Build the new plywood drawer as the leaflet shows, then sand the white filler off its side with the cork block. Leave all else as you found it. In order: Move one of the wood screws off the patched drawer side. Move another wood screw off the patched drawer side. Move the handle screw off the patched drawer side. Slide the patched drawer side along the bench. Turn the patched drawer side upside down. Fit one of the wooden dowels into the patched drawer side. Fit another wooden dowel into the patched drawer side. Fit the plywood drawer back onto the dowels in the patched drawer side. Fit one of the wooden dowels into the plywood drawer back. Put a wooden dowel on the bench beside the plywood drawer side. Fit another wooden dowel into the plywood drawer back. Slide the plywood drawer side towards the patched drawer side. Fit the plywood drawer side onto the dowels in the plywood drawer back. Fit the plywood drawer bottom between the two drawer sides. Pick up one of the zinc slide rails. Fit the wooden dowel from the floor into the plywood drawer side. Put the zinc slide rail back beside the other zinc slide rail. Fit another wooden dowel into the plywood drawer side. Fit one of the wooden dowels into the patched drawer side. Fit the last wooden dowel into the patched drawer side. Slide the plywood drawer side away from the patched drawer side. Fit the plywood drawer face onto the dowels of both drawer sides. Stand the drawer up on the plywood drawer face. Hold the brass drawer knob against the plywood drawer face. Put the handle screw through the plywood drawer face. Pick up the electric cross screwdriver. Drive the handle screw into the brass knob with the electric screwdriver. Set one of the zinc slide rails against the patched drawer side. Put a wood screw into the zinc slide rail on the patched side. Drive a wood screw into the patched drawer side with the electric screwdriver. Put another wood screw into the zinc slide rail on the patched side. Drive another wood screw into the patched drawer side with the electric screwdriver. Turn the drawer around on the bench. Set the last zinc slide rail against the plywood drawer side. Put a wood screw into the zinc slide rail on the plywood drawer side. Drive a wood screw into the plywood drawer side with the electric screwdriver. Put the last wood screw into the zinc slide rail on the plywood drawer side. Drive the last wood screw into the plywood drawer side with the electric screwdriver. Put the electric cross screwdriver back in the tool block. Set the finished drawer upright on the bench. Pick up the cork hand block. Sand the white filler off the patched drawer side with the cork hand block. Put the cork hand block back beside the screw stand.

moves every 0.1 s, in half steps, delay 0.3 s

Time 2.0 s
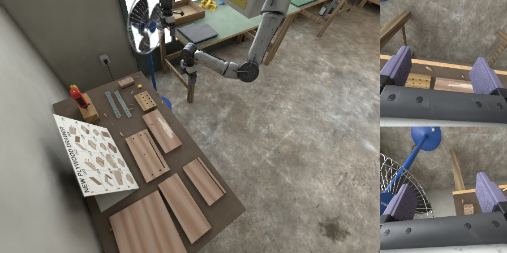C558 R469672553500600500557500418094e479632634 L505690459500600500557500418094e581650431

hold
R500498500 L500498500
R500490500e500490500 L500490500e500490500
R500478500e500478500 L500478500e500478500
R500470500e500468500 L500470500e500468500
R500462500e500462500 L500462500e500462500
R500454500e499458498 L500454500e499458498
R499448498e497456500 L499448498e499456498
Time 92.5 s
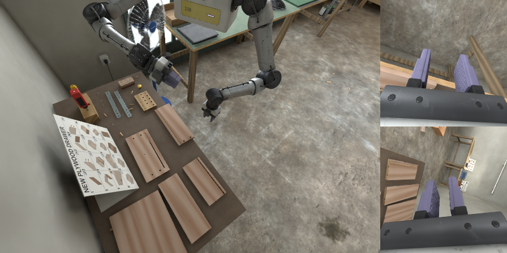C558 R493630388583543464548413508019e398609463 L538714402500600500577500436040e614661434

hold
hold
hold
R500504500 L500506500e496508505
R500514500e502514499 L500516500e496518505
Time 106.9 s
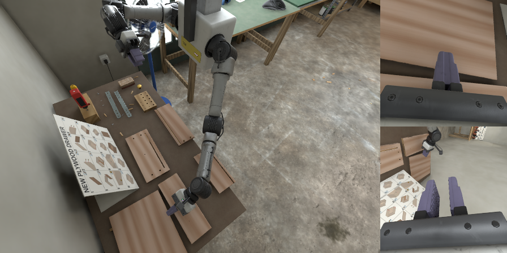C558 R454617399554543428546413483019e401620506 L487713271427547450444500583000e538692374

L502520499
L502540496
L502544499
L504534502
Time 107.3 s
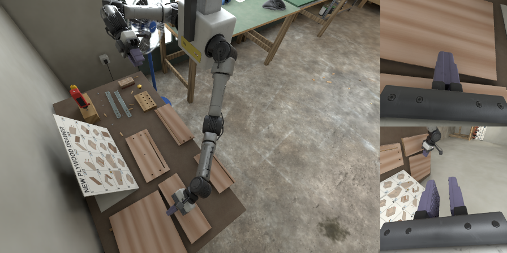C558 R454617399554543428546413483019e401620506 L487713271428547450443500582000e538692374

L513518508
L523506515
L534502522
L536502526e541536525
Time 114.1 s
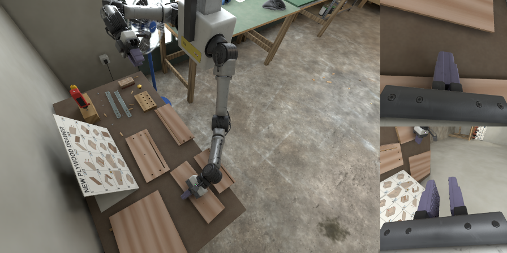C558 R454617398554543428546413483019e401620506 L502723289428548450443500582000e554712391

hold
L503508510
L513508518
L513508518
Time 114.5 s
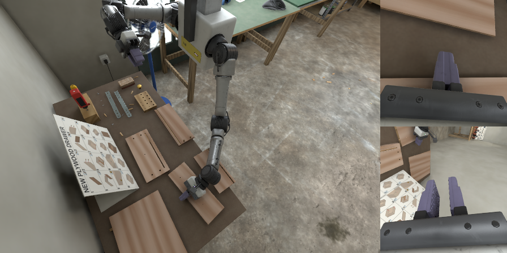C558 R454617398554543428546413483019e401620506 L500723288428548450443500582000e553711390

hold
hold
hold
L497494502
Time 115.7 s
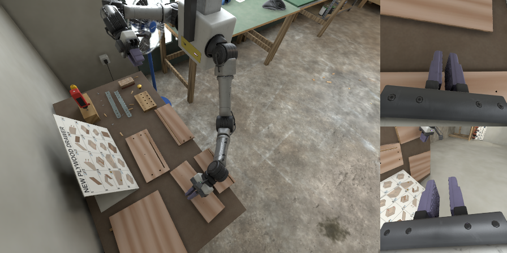C558 R454617398554543428546413483019e401620506 L511712289432553449447512584014e561709389

L596458509476524463500
L587448520468530464500
L574436530462536466500
L556428539456538470500
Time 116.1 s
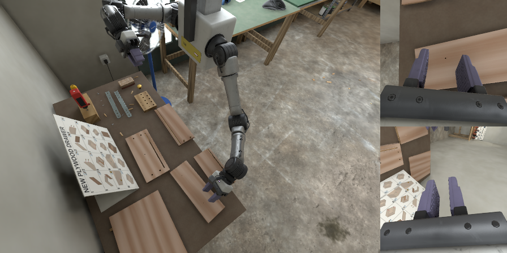C558 R454617399554543428546413483019e401620506 L533706289442563449465537586050e578703388

L542424546449538475500
L530430555445538479500
L528436561441538481500
L531450566441534484500
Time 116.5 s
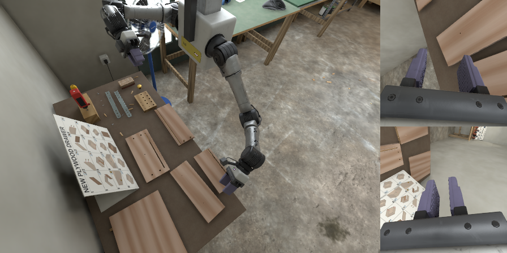C558 R454617399554543428546413483019e401620506 L547691296443561445499567574050e593698391

L539470570442530488500
L550506568448524493500
L558540562459518498500
L552566551472514503500
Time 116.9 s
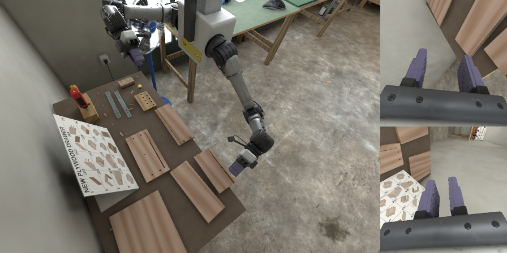C558 R454617399554543428546413483019e401620506 L554679309435544438526590536050e601702402

L541580542483510507500
L527592537491508512500
L514596537493508515500
L498596538496508518500
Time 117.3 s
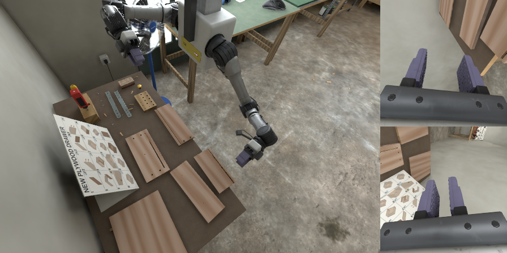C558 R454618399554543428546413483019e401620506 L565688322427527437529595507050e602712421

L486594538498508521500
L473590537499506523500
L467586536498506524500
L469570532500504520500
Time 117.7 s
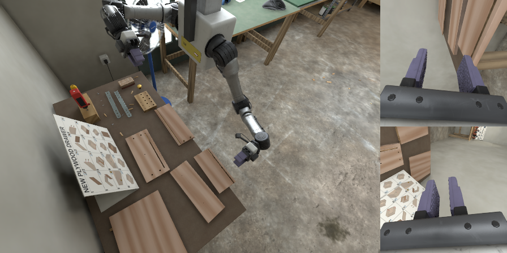C558 R454618399554543428546413483019e401620506 L567708330421515440518598502050e594721434

L477550522501504514500
L488526511
hold
L502500499500500500500
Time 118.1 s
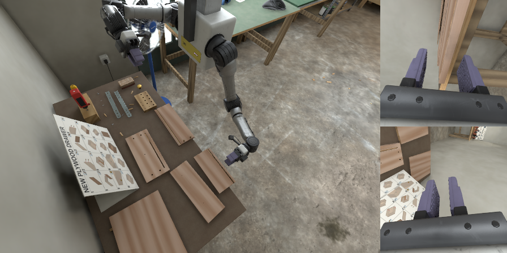C558 R454617399554543428546413483019e401620506 L561725337418502443502600500050e582727442

hold
L499500498
L493500490
L486500481500502500500
L477500472
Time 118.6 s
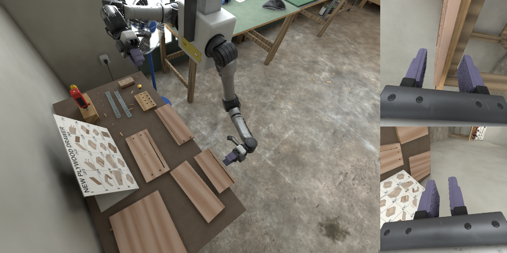C558 R454617399554543428546413483019e401620506 L560727338417500444500600500050e579728443

L470498470500502500500
L465500473
L466500478
L466500478
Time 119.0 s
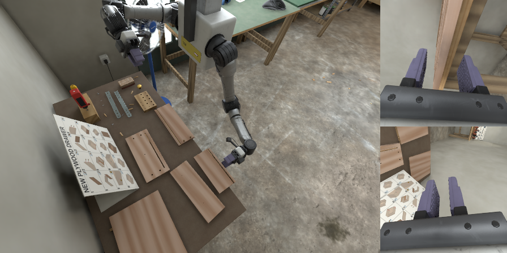C558 R454617399554543428546413483019e401620506 L558727334417500445500600500050e579728440

L467500479
L481500487
hold
L501500502
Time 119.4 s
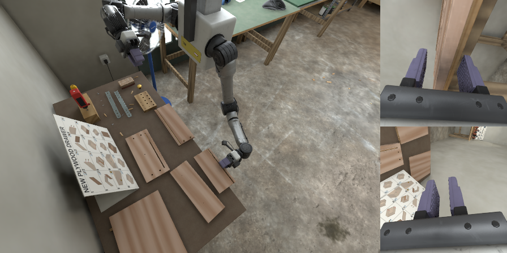C558 R454618399554543428546413483019e401620506 L550727329416500445500600500050e575728435

L501500502500500500460
L500500500500500500460
L500500500500500500460
L500500500
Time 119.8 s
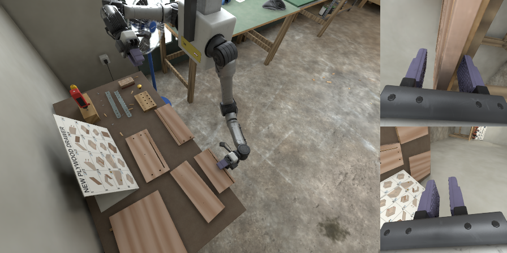C558 R454617399554543428546413483019e401620506 L548727327416500445500600500050e574728434

hold
L500500500500500500460
L500500500500500500465
hold
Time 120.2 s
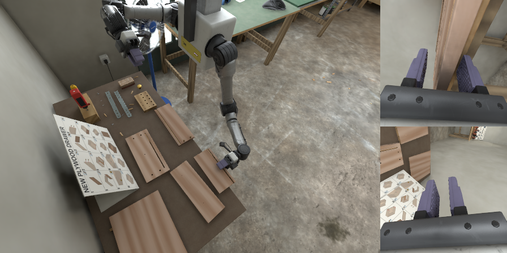C558 R454617399554543428546413483019e401620506 L548727327416500445500600500045e574728434

hold
hold
hold
hold
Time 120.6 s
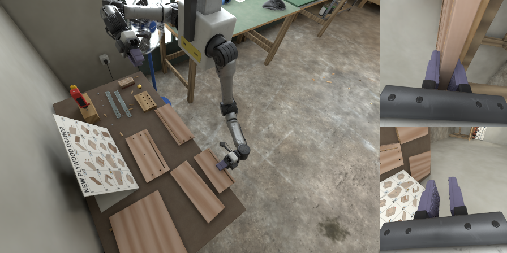C558 R454617399554543428546413483019e401620506 L548727327416500445500600500015e574728434

L500472500
L500440500
L502416499
L500414497
L499442498
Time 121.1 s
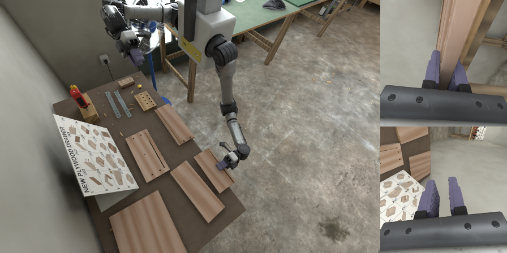C558 R454618399554543428546413483019e401620506 L548725328416500445500600500015e575728434

hold
hold
hold
B500500501
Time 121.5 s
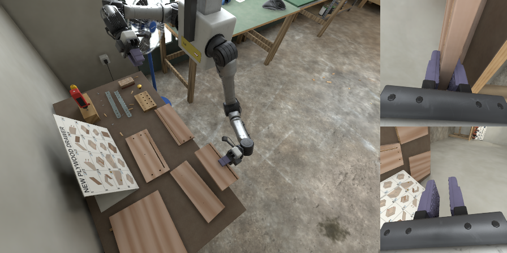C558 R454617399554543428546413483019e401620506 L548709327416501445501600501015e579726432

L502498499 B499500506
B497500516
B494500528
B491500539
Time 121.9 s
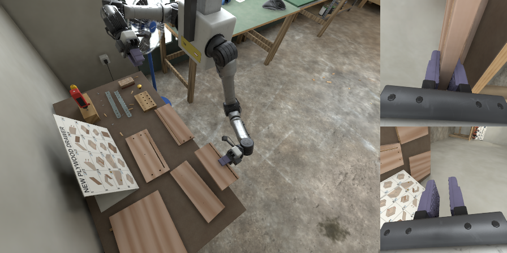C558 R454617399554543428546413483019e401620506 L548709328416501445500600500015e579727432

B489501549
B487501558
B485501566
B484503572
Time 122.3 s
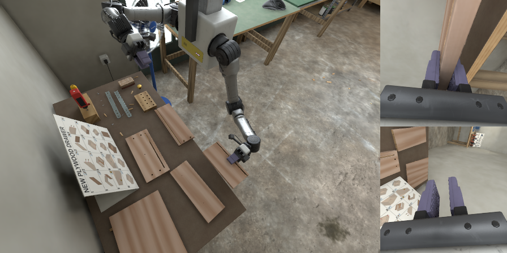C558 R461617396558543431547413486019e403620498 L559709330420500440500600500015e586726438

B483504576
L503498498498500501500 B483505578
B483506579
B484506578
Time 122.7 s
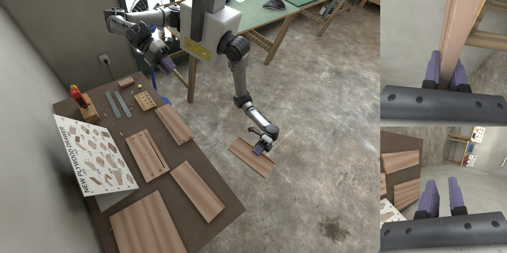C558 R491618388571543445549413496019e412620478 L600709345434501425500600500015e603726454

B485507575
B486508571
B488508564
B490507556
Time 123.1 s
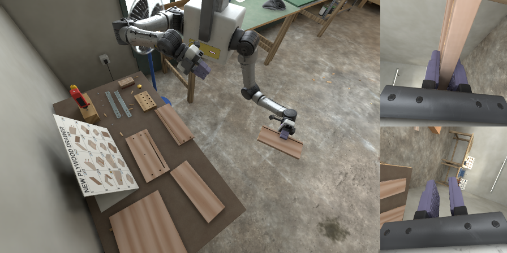C558 R527617386582543463549413507019e429620455 L643709369453500412500600500015e620727476

B492506548
B494505538
B496504526
B498503514
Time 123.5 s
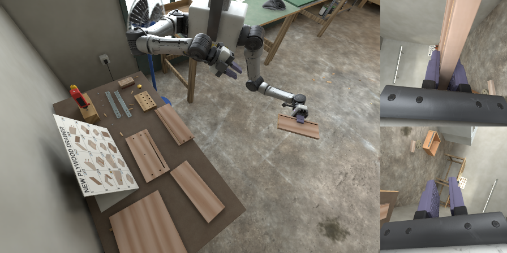C558 R557618390588543480546413517019e448620438 L675709396471500404500600500015e631727496

hold
hold
hold
hold
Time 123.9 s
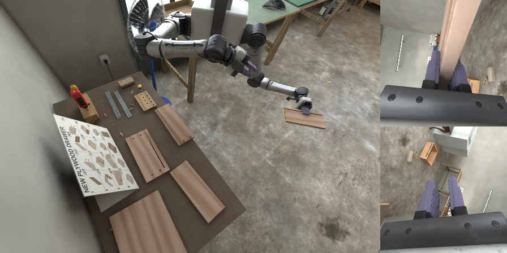C558 R570618393589543487545413520019e457620432 L686709409479500402500600500015e635727505

hold
R493512498489492505531 L480494493512506503500
R484528495477482512500 L452488486530514508500
R473546490464470519500 L426482480548520512500
